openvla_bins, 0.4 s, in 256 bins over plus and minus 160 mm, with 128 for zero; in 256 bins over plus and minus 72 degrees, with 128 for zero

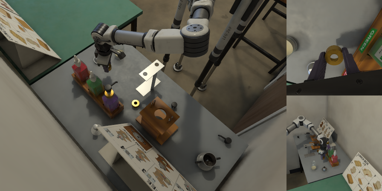R -176 -143 978, -6 45 89, -17 88 -45, 34. Base. Camera 899, 6 -45 -89

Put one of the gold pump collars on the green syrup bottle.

122 121 87 131 101 75 0 128 128 128
